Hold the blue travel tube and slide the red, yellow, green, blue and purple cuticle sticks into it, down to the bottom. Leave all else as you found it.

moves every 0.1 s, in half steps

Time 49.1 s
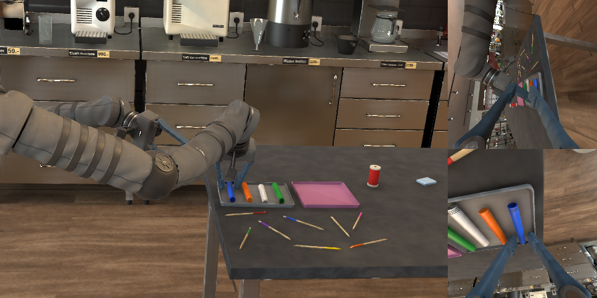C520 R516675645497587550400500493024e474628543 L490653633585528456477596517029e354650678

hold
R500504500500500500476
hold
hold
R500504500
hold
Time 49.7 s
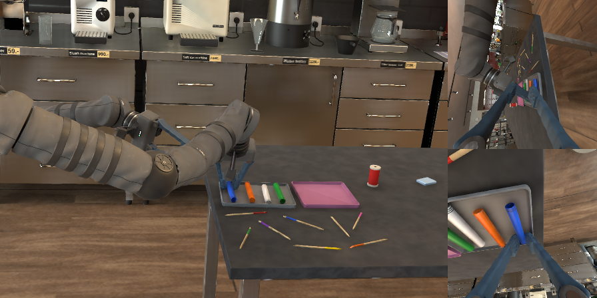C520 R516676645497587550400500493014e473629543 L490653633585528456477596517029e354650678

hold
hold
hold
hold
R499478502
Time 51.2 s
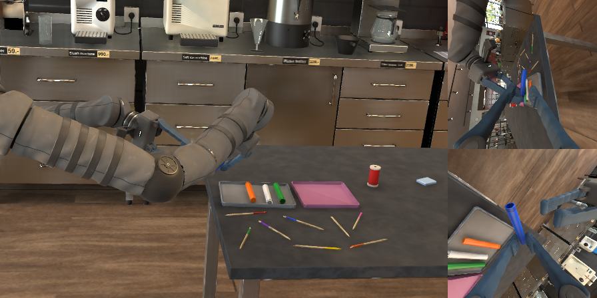C520 R508658639476574563426445537014e477625533 L490653633585528456477596517029e354650678

R477488479527558559500
R479492480533558555500
R483492481536558551500
R488496484537554546500
R491496487533546536500
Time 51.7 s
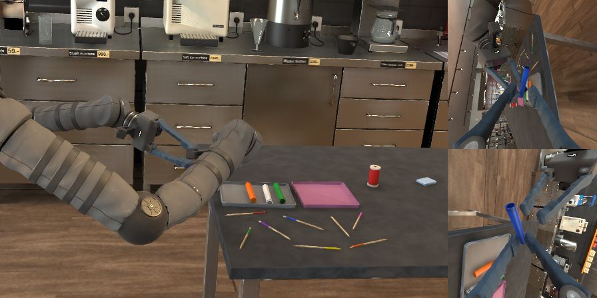C520 R505656636482551584467416544014e471638514 L490653633585528456477596517029e354650678

R494498492528534526500
R497498495520524518500
hold
hold
hold
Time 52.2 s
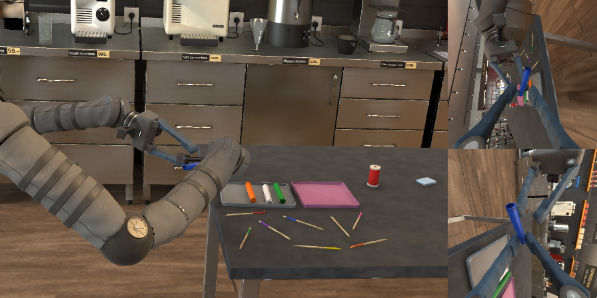C520 R504656635490540591482409538014e465645507 L490653633585528456477596517029e354650678

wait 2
L504502495501500498500
L508506488503498497500
L514510481504498495500
L515512475504498495500
L517510476
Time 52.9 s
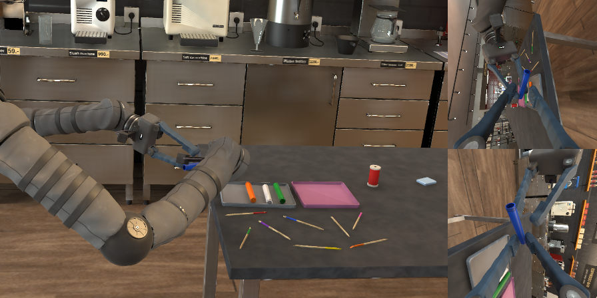C520 R504656635490540591482409538014e465645507 L492654630586527457479596518029e355651675

L517510478503498497500
L514506481
L510506486
hold
L504502495
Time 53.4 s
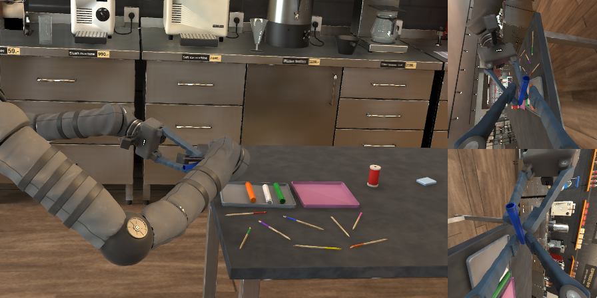C520 R504656635490540591482409538014e465645507 L494656627587526458480596519029e358653672

hold
hold
hold
L500500500500500500471
hold
hold
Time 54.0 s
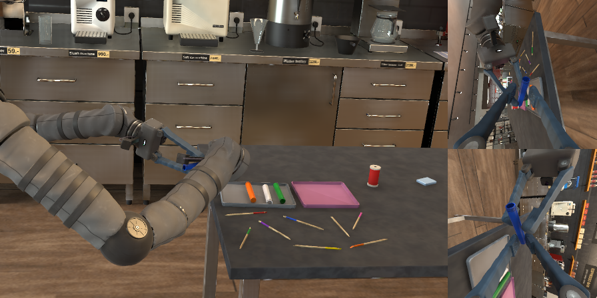C520 R504656635490540591482409538014e465645507 L495656627587526458480596519024e358653672

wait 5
R500500500500500500515
hold
hold
hold
hold
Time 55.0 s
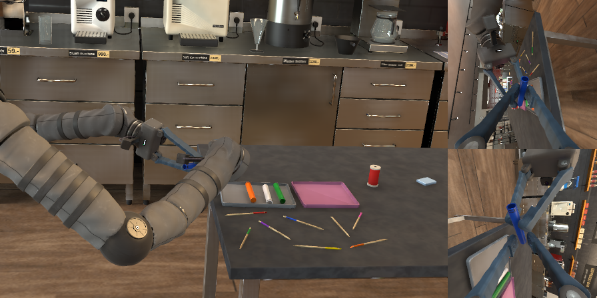C520 R504656635490540591482409537028e465645507 L495656627587526458480596519013e358653672

hold
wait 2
R504498495
R510492488
R517486478
R526480468
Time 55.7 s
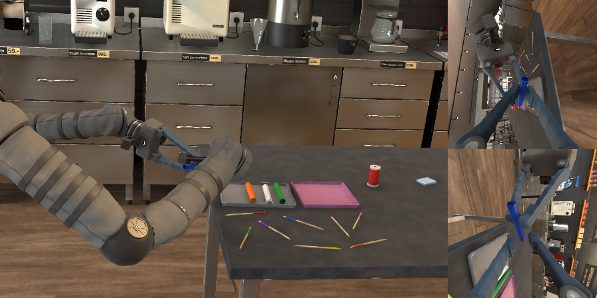C520 R506655633490540591482409537029e466645506 L495656627587526458480596519013e358653672

R529478464499500496491 L498500501498502501500
R528482468497498487500 L495496503495502505500
R523488475497494472500 L490492507492504506500
R522494481493488457500 L483488510492506508500
R521500483491482443500 L475488514492506508500
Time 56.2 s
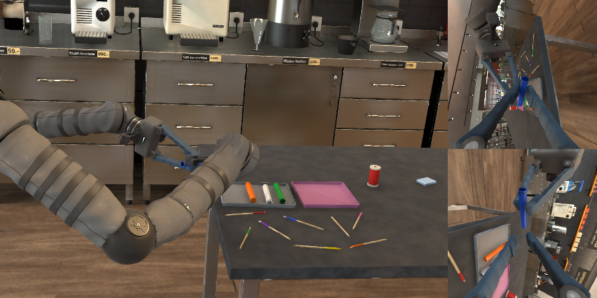C520 R511652628493543590467414538020e467642503 L493654628585527455477596516013e357651674

R524502482490480433500 L470488519492508508500
R526504480487476428500 L466490519489508509500
R526506480484474425500e504494499 L463490523489508509500
R528506481482472424500 L461490520489508509500
R528508483482470424500 L463490521489508509500
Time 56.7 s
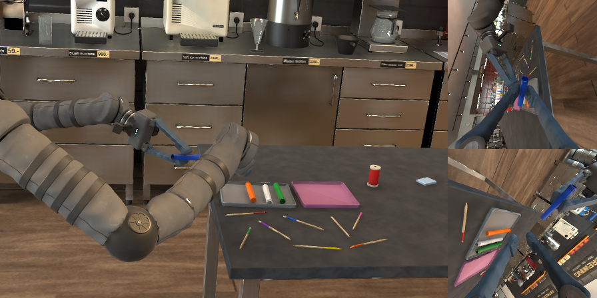C520 R515653624501552585425444535020e468640502 L486653632581529450472596511013e353648680

R528508483479468426500 L464490517489508509500
R528508481477468427500 L469492514489508509500
R528508483476466429500 L472494511489508509500
R526510482474464428500 L476494506489506509500
R526512482474462430500 L481496503489506509500
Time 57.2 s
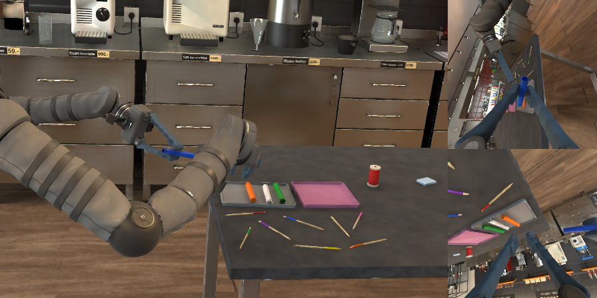C520 R521655621511562578402492520020e470638503 L480651634577530444467594505013e349645684

R526510482471462432500 L484498498489506509500
R526512482471462434500 L491500493489506509500
R525514484468460435500 L497502487489508509500
R526512482468458437500 L503504482489508509500
R526512482466456436500 L509506475489506509500
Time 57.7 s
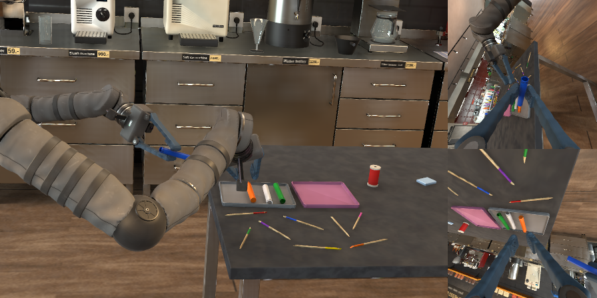C520 R526657617520570569408537490020e471635503 L479651632572530438461592500013e350645684

R524514482465456438500 L514506471489506509500
R523514484463454440500 L518508464489506509500
R521514483462454444500 L525510461489506509500
R521516483459452445500 L529512456489506509500
R521516483459452447500 L534514451489504509500
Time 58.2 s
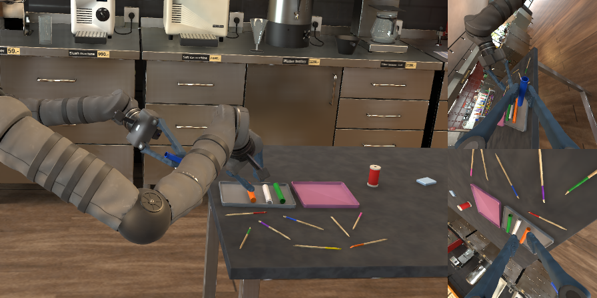C520 R530660614528575560433560456020e473632504 L483653626568530433456590495013e356645681

R521516483458452449500 L539516449491504510500
R519516484456450450500 L544516446491504510500
R517516484455450452500 L547518443491506510500
R515518483453448454500 L550520439489506509500
R515518483452448456500 L551522437489506511500
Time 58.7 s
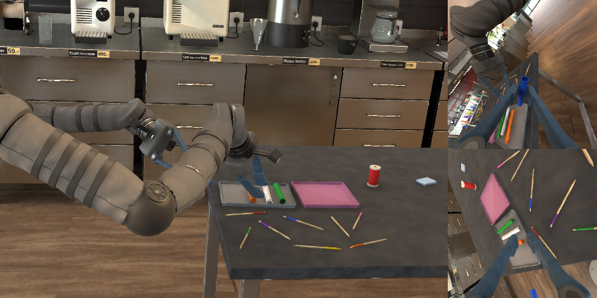C520 R534663611537580546480556419020e475629506 L492656614563529428449585490013e368645673

R511520484452448457500 L553524438489504511500
R508520486451448459500e504494516 L550526439490504512500
R506520487452450464500e504496514 L547526444491504510500
R501520488457454469500e503498513 L540526453492504508500
R499518489465464478500 L531524465492502506500
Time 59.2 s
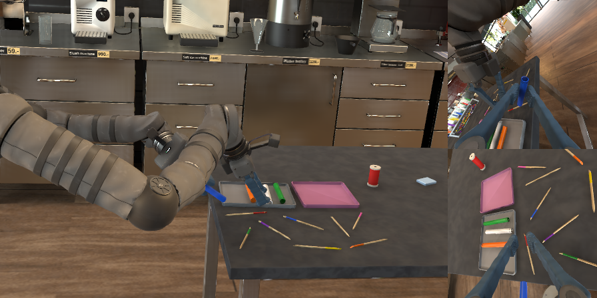C520 R535667608545583534521528406020e476628509 L501661603558528424443581486013e379645661

R494516492477476485500 L521522477495502505500
R493512494 L513518485
R495508496495494496500
L503506497499500502500
R498502499
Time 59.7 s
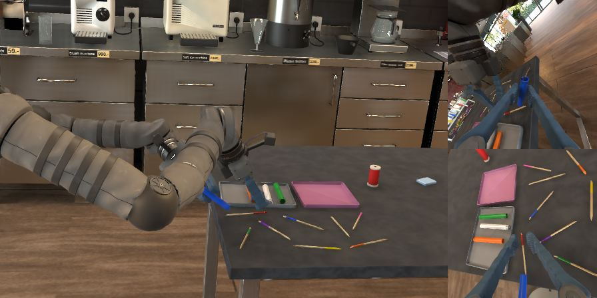C520 R534669607546583532530519406020e476628509 L504664601557528423441580485013e383644657

hold
hold
R501508502 L500506500
R503514505 L500510500502500499500
R504522509 L500516500
R504526514 L500516500
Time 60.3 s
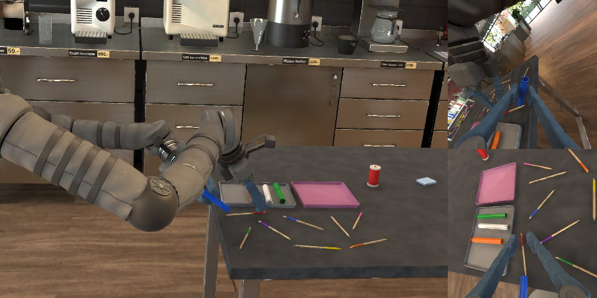C520 R535671608546583532530519406020e476628510 L504666601557528423441580486013e383645656

R504526514 L500514500
R505524512 L500510500501500498500
R504520509 L500508500
R502516509 L501508498
L500508500
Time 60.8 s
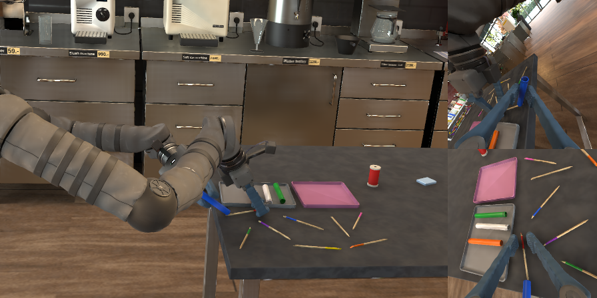C520 R535675610546583532530519406020e475630512 L504668601558528423442580486013e383646655

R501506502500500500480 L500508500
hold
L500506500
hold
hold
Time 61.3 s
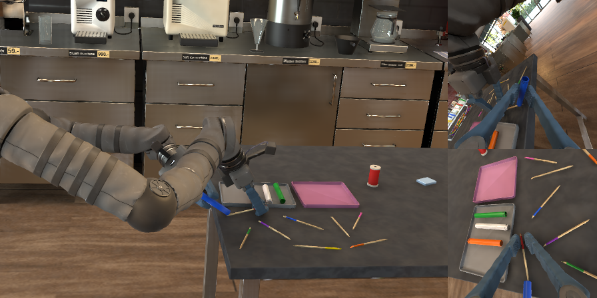C520 R535676610546583532530519406003e475630512 L503668601558528423443581486013e383646655

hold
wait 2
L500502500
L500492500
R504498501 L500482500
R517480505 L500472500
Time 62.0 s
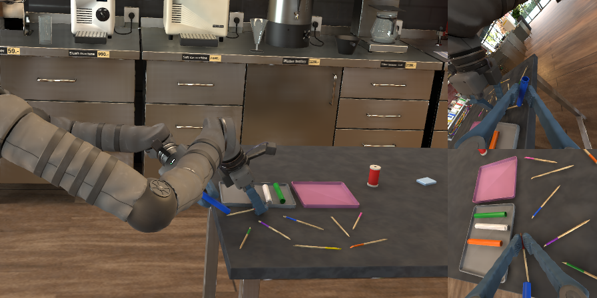C520 R536676610546583532530519406002e475630513 L503667601558528423442580486013e383646655

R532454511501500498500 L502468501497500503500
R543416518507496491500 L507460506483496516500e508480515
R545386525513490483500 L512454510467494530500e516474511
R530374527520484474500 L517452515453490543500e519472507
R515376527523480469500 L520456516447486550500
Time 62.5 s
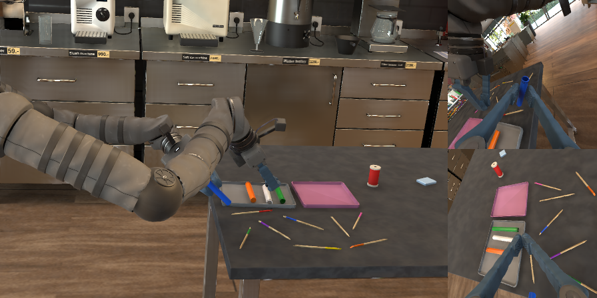C520 R543658614551576539536522410000e478626514 L505659602557524421431567471013e385642657

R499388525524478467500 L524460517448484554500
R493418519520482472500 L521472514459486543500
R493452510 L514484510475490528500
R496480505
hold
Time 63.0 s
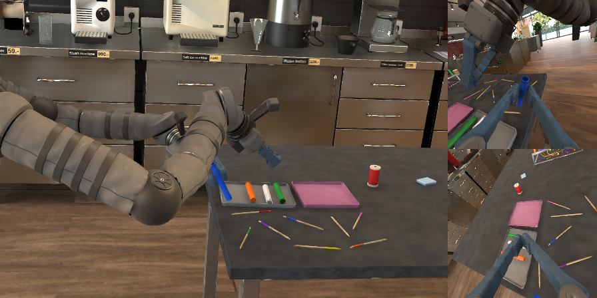C520 R542646617557564551548525416000e477624508 L508655604558519421422541453013e387639657

hold
hold
hold
R501496498497502503519 L500492500506502493500
R502496494494502507500 L499484498513506485500
R503512488490506514500 L497478495522508475500
